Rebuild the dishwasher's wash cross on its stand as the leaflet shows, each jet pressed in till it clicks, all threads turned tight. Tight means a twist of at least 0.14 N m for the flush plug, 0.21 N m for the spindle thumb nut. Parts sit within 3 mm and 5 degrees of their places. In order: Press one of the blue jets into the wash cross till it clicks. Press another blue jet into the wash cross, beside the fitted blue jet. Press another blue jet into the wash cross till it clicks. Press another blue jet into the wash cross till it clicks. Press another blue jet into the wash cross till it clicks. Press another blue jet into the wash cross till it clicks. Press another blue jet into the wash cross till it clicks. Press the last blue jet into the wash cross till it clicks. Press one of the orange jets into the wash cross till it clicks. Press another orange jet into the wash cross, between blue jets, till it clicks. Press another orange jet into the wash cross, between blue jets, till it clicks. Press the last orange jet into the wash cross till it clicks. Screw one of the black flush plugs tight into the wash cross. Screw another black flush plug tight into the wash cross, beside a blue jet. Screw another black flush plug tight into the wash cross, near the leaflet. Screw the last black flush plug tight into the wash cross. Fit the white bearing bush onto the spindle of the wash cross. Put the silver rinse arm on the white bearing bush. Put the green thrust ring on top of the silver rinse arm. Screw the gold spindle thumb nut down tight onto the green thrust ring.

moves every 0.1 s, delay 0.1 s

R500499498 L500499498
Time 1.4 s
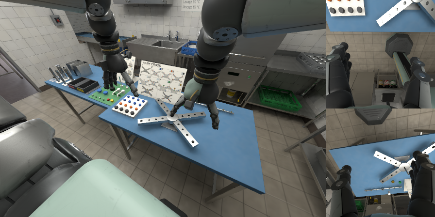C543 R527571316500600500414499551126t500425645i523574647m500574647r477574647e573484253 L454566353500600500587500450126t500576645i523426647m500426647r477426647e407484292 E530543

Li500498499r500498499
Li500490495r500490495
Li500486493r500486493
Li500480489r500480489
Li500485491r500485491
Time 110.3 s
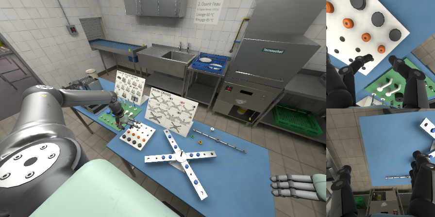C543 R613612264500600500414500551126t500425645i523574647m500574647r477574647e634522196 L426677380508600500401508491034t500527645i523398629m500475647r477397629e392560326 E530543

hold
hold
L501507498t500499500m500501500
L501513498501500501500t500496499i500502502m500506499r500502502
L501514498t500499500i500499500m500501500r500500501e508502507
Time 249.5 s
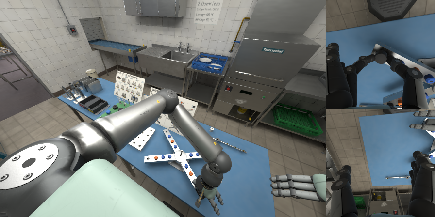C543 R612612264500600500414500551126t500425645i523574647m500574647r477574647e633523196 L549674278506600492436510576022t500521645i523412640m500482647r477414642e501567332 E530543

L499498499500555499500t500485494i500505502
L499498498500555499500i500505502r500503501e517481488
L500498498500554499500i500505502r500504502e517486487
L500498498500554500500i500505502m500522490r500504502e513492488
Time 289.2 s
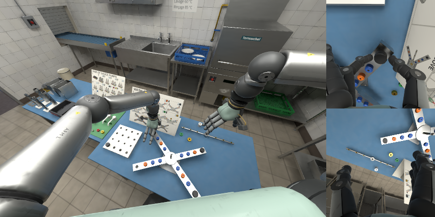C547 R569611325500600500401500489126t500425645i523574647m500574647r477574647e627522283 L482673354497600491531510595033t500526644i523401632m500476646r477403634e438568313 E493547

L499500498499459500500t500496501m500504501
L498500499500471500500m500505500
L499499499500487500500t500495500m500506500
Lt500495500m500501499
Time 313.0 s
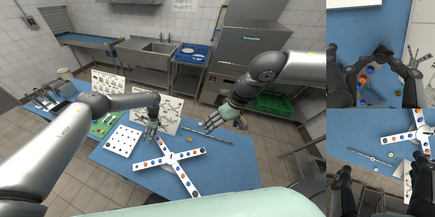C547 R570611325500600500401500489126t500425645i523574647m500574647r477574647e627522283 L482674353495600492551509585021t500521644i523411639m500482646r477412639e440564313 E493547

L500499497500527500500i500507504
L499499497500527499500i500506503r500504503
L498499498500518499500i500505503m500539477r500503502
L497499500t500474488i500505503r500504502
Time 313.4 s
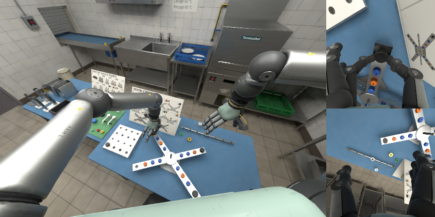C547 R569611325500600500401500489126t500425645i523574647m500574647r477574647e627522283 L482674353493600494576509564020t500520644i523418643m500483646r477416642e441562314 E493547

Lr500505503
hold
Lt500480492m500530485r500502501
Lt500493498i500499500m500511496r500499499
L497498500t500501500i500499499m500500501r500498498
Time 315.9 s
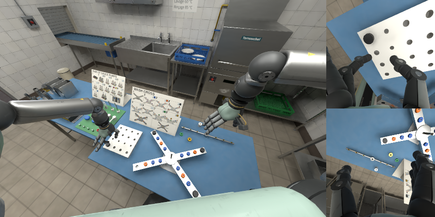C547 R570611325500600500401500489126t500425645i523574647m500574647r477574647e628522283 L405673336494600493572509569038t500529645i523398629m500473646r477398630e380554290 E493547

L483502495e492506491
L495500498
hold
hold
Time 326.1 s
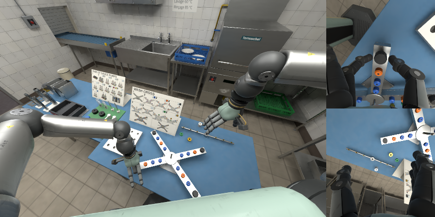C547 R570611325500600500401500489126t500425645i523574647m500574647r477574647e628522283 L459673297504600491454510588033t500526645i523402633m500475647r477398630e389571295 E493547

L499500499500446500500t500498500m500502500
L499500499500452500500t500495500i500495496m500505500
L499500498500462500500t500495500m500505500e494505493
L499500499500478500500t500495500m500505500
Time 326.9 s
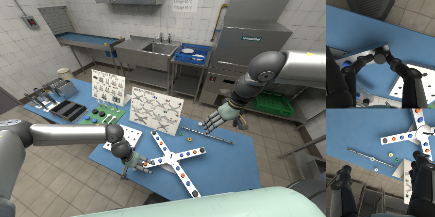C547 R570611325500600500401500489126t500425645i523574647m500574647r477574647e627522284 L459673297509600498402509520025t500521645i523398630m500478647r477398629e385574291 E493547

Lt500486494i500506505m500526489r500506505
L500500499500508500500i500506505m500524490r500508506
L500499499500523500500t500486494i500505503m500524490r500508506
L500499499500538500500i500504503r500505504
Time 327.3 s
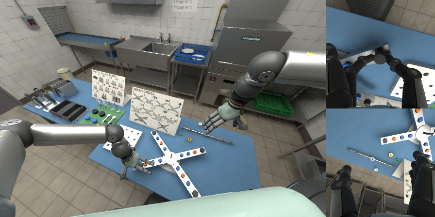C547 R570611325500600500401500489126t500425645i523574647m500574647r477574647e627522284 L459673297509600497404509525022t500519645i523406637m500480646r477405636e385574291 E493547

L500500499500549500500e510490512
L500499499501554499500t500486495i500505503
L500499499501555500500i500502501
L500499498500555500500
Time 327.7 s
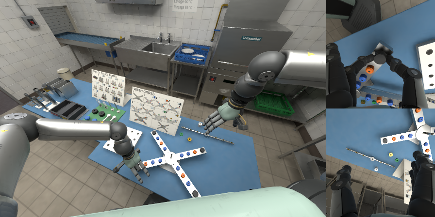C547 R570611325500600500401500489126t500425645i523574647m500574647r477574647e627522283 L459673297506600492442509581022t500519644i523411640m500480646r477411640e389571295 E493547

L500499498500556500500i500503501r500501500e518488515
L500500498500556500500
L499500498501556500500i500505503r500501501
L499500497501556500500i500506503r500505503
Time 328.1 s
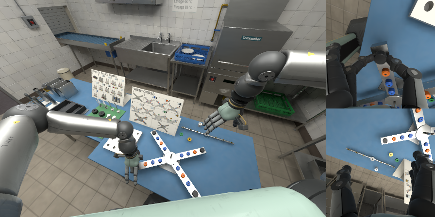C547 R570611325500600500401500489126t500425645i523574647m500574647r477574647e627522283 L459673297498600491522510597022t500520645i523415642m500480646r477412640e397567301 E493547

L499500497500556500500
L498500497500555500500i500503501m500523491r500502501e516489509
L498500497500556500500i500503501r500501501
L498500498501556500500
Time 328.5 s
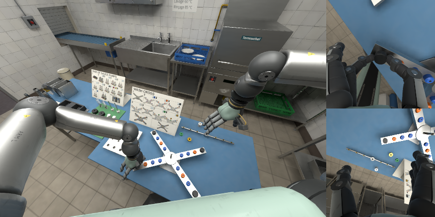C547 R570611325500600500401500489126t500425645i523574647m500574647r477574647e627522283 L459673297492600495587509548022t500520645i523420644m500481646r477416643e403563305 E493547

L498500498501555500500
L498500498500555500500t500485494m500522491r500497498
L498500498500556500500e503490502
L498500498501551500500e493497499
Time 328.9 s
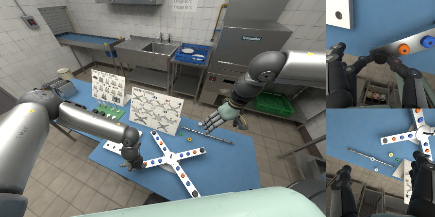C547 R569611325500600500401500489126t500425645i523574647m500574647r477574647e627522284 L459673297491600503593509466022t500520645i523422645m500481646r477415643e407559308 E493547

L498500499501543500500e488505495
L497500499500530500500t500492497m500512496r500498499
L498499499500514500500t500500501m500501500r500499500
L498499499500495500500t500501500m500499500
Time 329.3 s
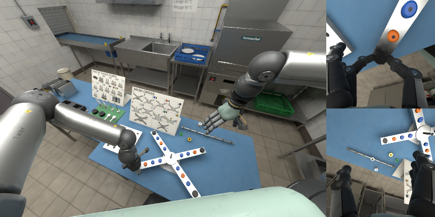C547 R570611325500600500401500489126t500425645i523574647m500574647r477574647e627522284 L459673297495600508554509416022t500521645i523422645m500481646r477414642e404559307 E493547

L499499499500476500500r500501500
L499499499500461500500t500500499m500499499
L500499500500451500500t500501500i500498499m500499500r500498499
L499500500500446500500t500504499m500496500
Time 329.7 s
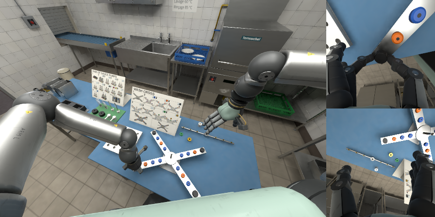C547 R570611325500600500401500489126t500425645i523574647m500574647r477574647e627522284 L459673297493600506576509436026t500523645i523422645m500479646r477418644e405560306 E493547

L499500500500444500500e498507498
L499499500500444500500t500503499
L500499499500444500500t500501500i500498499r500498499
L499500499500444500500i500489494r500493495
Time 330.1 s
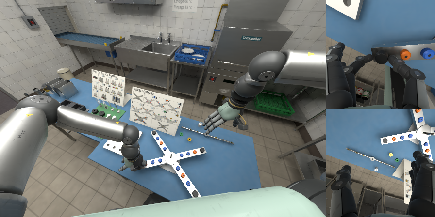C547 R570611325500600500401500489126t500425645i523574647m500574647r477574647e627522283 L459673297491600499599509513033t500526644i523421644m500476647r477414642e403564305 E493547

L499500500500445500500i500486492r500491494
L499499499500445500500i500486492r500487490
L499499499500445500500i500489492e487506491
L498500499500444500500i500491493
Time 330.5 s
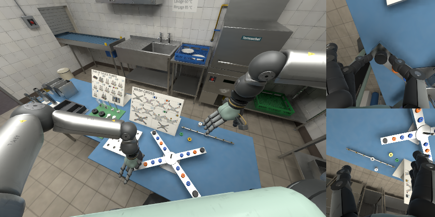C547 R570611325500600500401500489126t500425645i523574647m500574647r477574647e627522283 L459673297495600492555509583034t500527645i523407637m500475647r477407638e398568302 E493547

L498500499499444500500r500496496
L499500499499445500500r500496497
L499499499500445500500
L499499499500444500500i500496496e485506487
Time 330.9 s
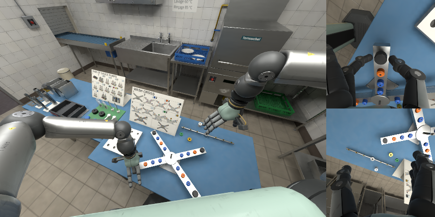C547 R570611325500600500401500489126t500425645i523574647m500574647r477574647e627522284 L459673297503600491464510593034t500527645i523401632m500475647r477403634e390573295 E493547

L499499499500444500500r500496496
L499500499500449500500t500497500i500497497m500503500r500496496
L499501498500457500500t500496500m500505500
L499500499500470500500t500496500
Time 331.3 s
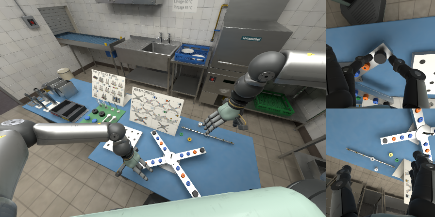C547 R570611325500600500401500489126t500425645i523574647m500574647r477574647e628522284 L459673297508600495412509546033t500526645i523401632m500476647r477402633e386576291 E493547

L500500499500486499500t500496500m500505500
Lt500496501m500499500
Lt500496501m500499500
Lt500498499i500497497m500506498
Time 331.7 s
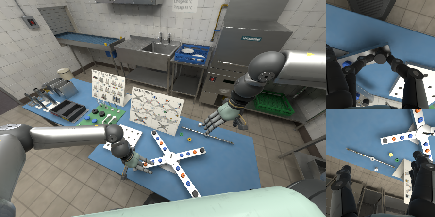C547 R570611325500600500401500489126t500425645i523574647m500574647r477574647e627522284 L459673297510600498402510520026t500522645i523401632m500479647r477402633e384578289 E493547

Lt500493497i500499499m500515495r500498498
L500499499500503500500t500488495i500502502m500523492r500502501
L499499499500516501500t500487495i500505504m500524491r500504503e504495506
L499499499501531500500t500486495i500506505r500505503
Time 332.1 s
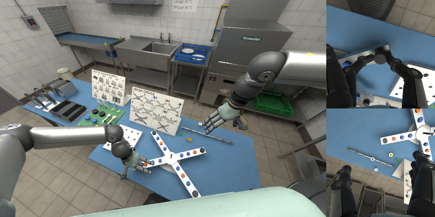C547 R570611325500600500401500489126t500425645i523574647m500574647r477574647e627522284 L459673297509600497404510525022t500520645i523403634m500480646r477405636e385577290 E493547

L499499500501544500500i500506504r500503502
L499499499500552500500i500505503r500501501e513490514
L499499499500555500500i500503502
L499499499501556500500
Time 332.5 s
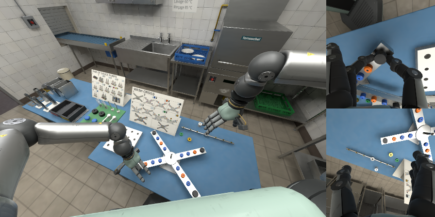C547 R570611325500600500401500489126t500425645i523574647m500574647r477574647e627522284 L459673297506600493433510573022t500520644i523412640m500480646r477413641e388574293 E493547

L499499498501555500500
L499499498501556500500
L499499498501556500500e518489514
L499500498500555500500
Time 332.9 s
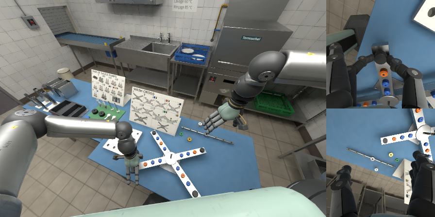C547 R570611325500600500401500489126t500425645i523574647m500574647r477574647e627522283 L459673297499600491512509599022t500520645i523414642m500481646r477410640e394571299 E493547

L499500498500556501500
L498500498501556500500r500501500
L498500498501556500500
L498500498501556500500e511490507
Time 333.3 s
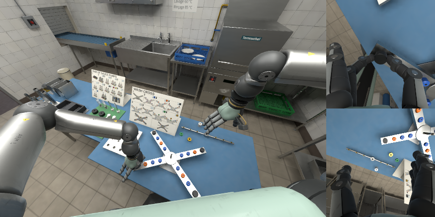C547 R570611325500600500401500489126t500425645i523574647m500574647r477574647e627522283 L459673297492600495582509557022t500520645i523414642m500481646r477411640e401567304 E493547

L498500498500555500500
L498500499500555500500
L498500499501556500500
L498500499501554500500e501489502
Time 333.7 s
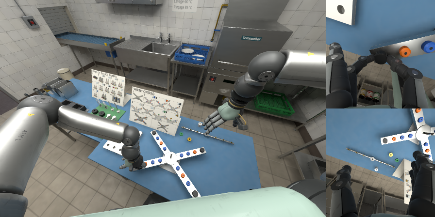C547 R569611325500600500401500489126t500425645i523574647m500574647r477574647e627522284 L459673297491600502597510476022t500521645i523413642m500481646r477416643e404563306 E493547

L498500499500548500500
L498500499500538499500t500489496i500498499m500516494r500496498
L498499499501522499500t500496499i500499500m500506498r500499499
L499499499501505500500t500501500m500499500r500501500
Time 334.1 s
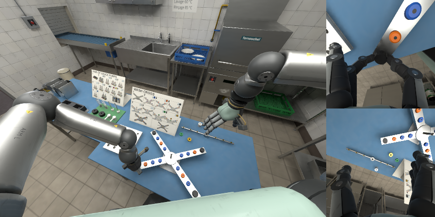C547 R570611325500600500401500489126t500425645i523574647m500574647r477574647e627522284 L459674297495600508554509416022t500521645i523413641m500481646r477415643e404559306 E493547

L499499499500485500500r500501501
L499499499500468500500m500499500
L500499499500456500500t500500499m500499500
L500499500500448500500t500502500i500496498m500497500r500498499
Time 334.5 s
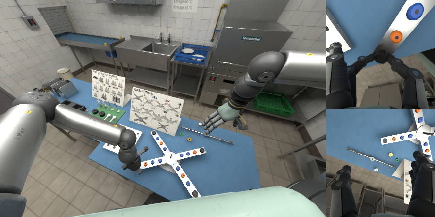C547 R570611325500600500401500489126t500425645i523574647m500574647r477574647e627522284 L459673297493600506576510436026t500524645i523414642m500480647r477416643e405561306 E493547

L500500500500445500500t500504500m500496500r500497498e498508499
L500500500500444500500t500504500
L499500499500444500500t500502500i500497498r500498499
L499499499500444500500i500493495r500494496
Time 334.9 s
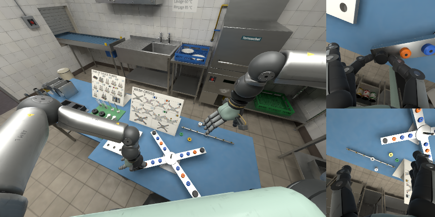C547 R570611325500600500401500489126t500425645i523574647m500574647r477574647e627522284 L459673297490600500599510503032t500526645i523411640m500477647r477415642e404564306 E493547

L499499499500444500500t500499500i500490493m500499500r500488491e490506494
L499499499500444500500r500491494
L499499499500444499500i500494494r500492494
L499500499500444499500r500492493
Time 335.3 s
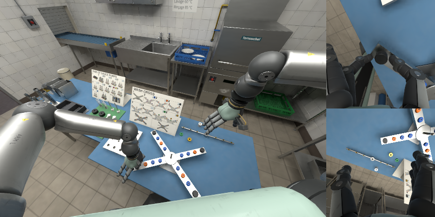C547 R570611325500600500401500489126t500425645i523574647m500574647r477574647e627522284 L459673297493600493563510577034t500527645i523403634m500475647r477406636e399567303 E493547

L498500500499445500500
L498500499499444500500e486506489
L499499499500445500500r500496496
L499499499500444500500r500496496
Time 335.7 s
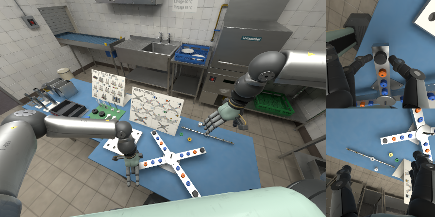C547 R570611325500600500401500489126t500425645i523574647m500574647r477574647e628522284 L459673297501600490484510598034t500526645i523403634m500475647r477402633e392571297 E493547

L499499499500444500500r500494494
L499500498500446500500t500498500i500494495m500502500r500495496
L499500499500453500500t500495500m500505500
L499501499500463500500t500495500m500505500e494505493
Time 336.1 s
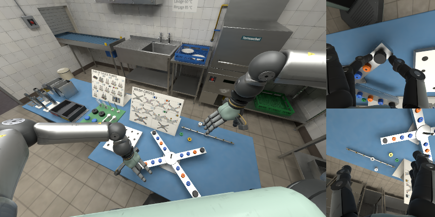C547 R570611325500600500401500489126t500425645i523574647m500574647r477574647e628522284 L459673297508600496411509546032t500526645i523402633m500476647r477400631e385576290 E493547

L500500499500478499500t500495500m500505500
Lt500495500m500499500
Lt500498500m500499500
Lt500495498i500501500m500510497r500501501
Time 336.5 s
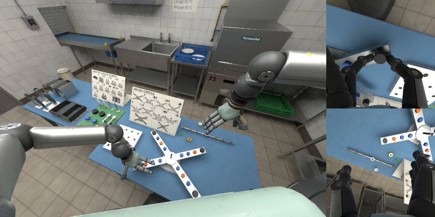C547 R570611325500600500401500489126t500425645i523574647m500574647r477574647e627522284 L459673297510600498402510520026t500521645i523398630m500478647r477397629e384577289 E493547

Lt500490496i500504503m500519493r500504503
Lt500485494i500506505m500525490r500507506
L499500499500508500500i500506505r500506505
L499500499500523500500i500506505r500506505
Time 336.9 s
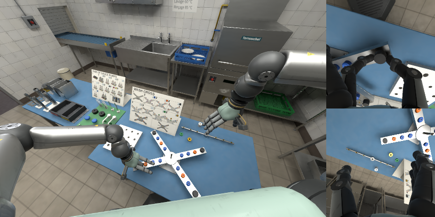C547 R570611325500600500401500489126t500425645i523574647m500574647r477574647e627522284 L459673297510600498403510520022t500520645i523401632m500480646r477401632e384577289 E493547

L500499499500538500500i500506505r500506505e508492510
L500499499501549500500i500507505r500507505
L500500499501554500500i500507504
L500499498501556500500
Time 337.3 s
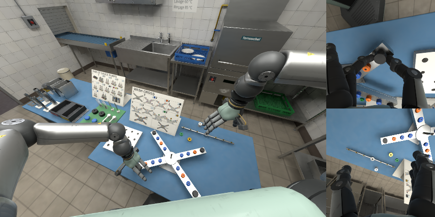C547 R570611325500600500401500489126t500425645i523574647m500574647r477574647e627522284 L459673297507600493433510574022t500519644i523410639m500480646r477409639e388574293 E493547

L499499498501556500500i500504503r500503502e518490515
L499500498500556501500i500506503
L499500498500555501500
L499500497501556500500i500501500
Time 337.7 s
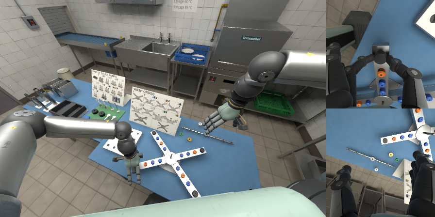C547 R570611325500600500401500489126t500425645i523574647m500574647r477574647e627522283 L459674297500600490500510600022t500519644i523414642m500480646r477412641e394571298 E493547

L498500497501556500500i500502501e514490511
L498500498500556500500i500503501
L498500498500555500500
L498500498501555500500
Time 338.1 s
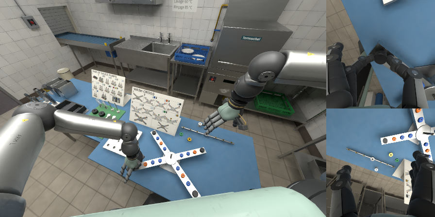C547 R570611325500600500401500489126t500425645i523574647m500574647r477574647e627522284 L459673297493600494576510565022t500520645i523419644m500481646r477413641e400567303 E493547

L498500498501556500500e511489507
L498500498501556500500
L498500499500556500500
L498500499500556500500
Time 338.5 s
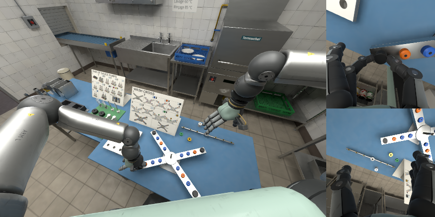C547 R569611325500600500401500489126t500425645i523574647m500574647r477574647e627522284 L459673297491600502599509486022t500520645i523421645m500481646r477413641e405563306 E493547

L498500499501551500500
L498500499501543500500
L498499500500531500500t500493498m500511497
L499499500500514499500t500501500m500501500
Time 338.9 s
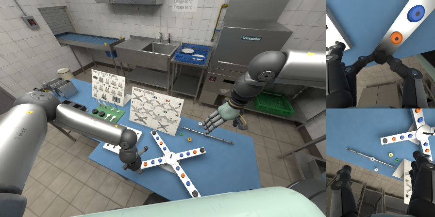C547 R570611325500600500401500489126t500425645i523574647m500574647r477574647e627522284 L459673297494600507562510422022t500520645i523421645m500481646r477413641e405560307 E493547

L499499500501495499500m500499500
L499499499501476500500e503501502
L500499499500461500500t500500499m500499500
L500499500500451500500m500499500
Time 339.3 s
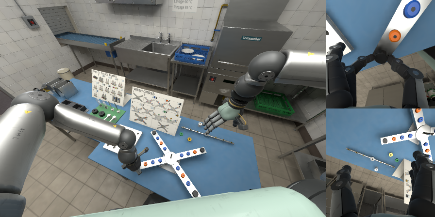C547 R570611325500600500401500489126t500425645i523574647m500574647r477574647e627522284 L459673297494600507565510424026t500523645i523421645m500480646r477413641e405560307 E493547

L500500500500446500500t500503500m500496500
L500500500500445500500m500497500
L499499499499445500500
L499499499500445500500i500491495m500499500r500494496e492506496
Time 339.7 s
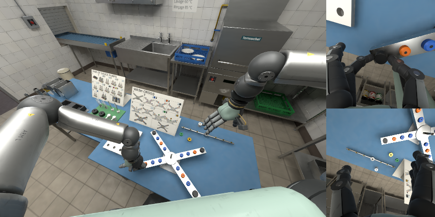C547 R570611325500600500401500489126t500425645i523574647m500574647r477574647e627522284 L459673297490600501599510493030t500525645i523421645m500477647r477413641e404564306 E493547

L499500499500444500500i500486492m500499500r500492494
L499500499500445500500t500501500i500486492
L499499499500444500500i500488492m500499500r500496497
L499499500500444500500i500490493r500489491
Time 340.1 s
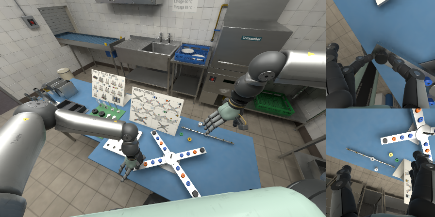C547 R570611325500600500401500489126t500425645i523574647m500574647r477574647e627522283 L459673297493600493571510570032t500526645i523410638m500476647r477408638e400567303 E493547

L498500500500444500500i500492494e484507489
L498500499500444500500i500494495r500493494
L499499499500445500500r500496496
L499499499500445499500r500497497
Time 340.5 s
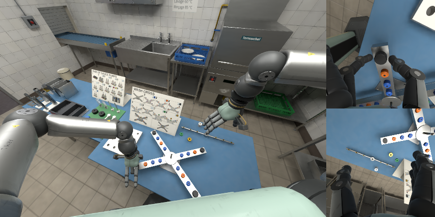C547 R570611325500600500401500489126t500425645i523574647m500574647r477574647e627522283 L459673297500600491494509599033t500526645i523399631m500475647r477400632e393571298 E493547

L499500499500444499500r500496496e485507486
L499500498499444500500r500496496
L499500499499449500500t500497500m500504500r500496497
L499500499500457500500t500495500m500505500
